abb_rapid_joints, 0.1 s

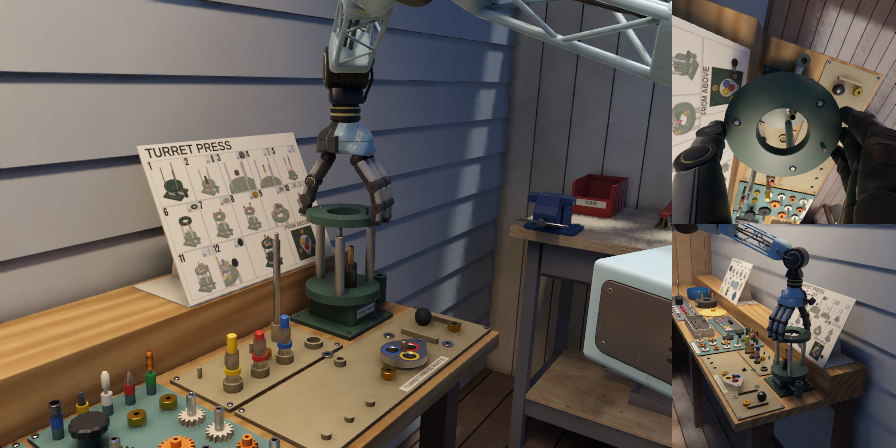R joints -25 66 -50 65 48 69 120, 913 23 235, 0 -1 -100, -80 -61 1, 152, tips 0 -90 177, 30 79 179, 0 85 179, -30 79 178. Torso joints 695. Camera -99 604 488, 85 -47 -24, -48 -88 2
MoveAbsJ [-25.2,65.5,-50.1,65.1,47.6,69.2,120.0], vmax, fine, tool0;
g_MoveTo 151.6;
Set_thumb [0.0,-89.7,176.7];
Set_index [30.3,79.2,178.8];
Set_middle [0.0,85.3,179.0];
Set_ring [-30.3,79.4,178.3];
Set_torso [695.5];

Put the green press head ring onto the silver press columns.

MoveAbsJ [-25.1,66.2,-49.5,65.6,48.0,68.0,119.6], vmax, fine, tool0;
g_MoveTo 136.8;
Set_thumb [0.0,-65.9,183.5];
Set_index [30.3,66.6,181.2];
Set_middle [0.0,74.1,182.2];
Set_ring [-30.3,63.8,181.2];
